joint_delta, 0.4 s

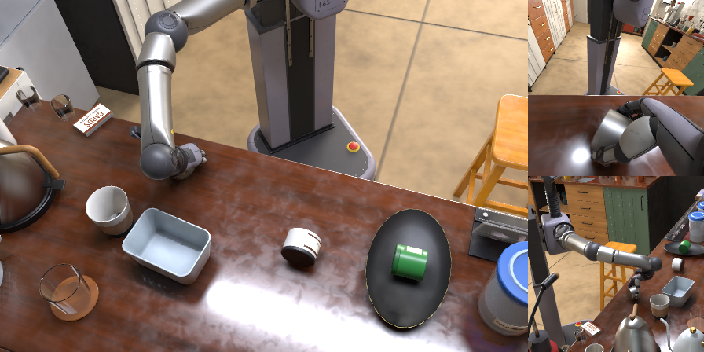R joints 116 74 43 59 119 110 73, 313 -502 35, -46 -26 -85, -17 96 -20, 58, tips 13 4 105, 17 73 105, 4 75 105, -11 73 102. Torso joints 724. Camera 1085 -567 1024, -54 18 -82, 42 90 -7

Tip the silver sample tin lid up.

R504505500505497501502484t500533494i500480498m500489499r501494500
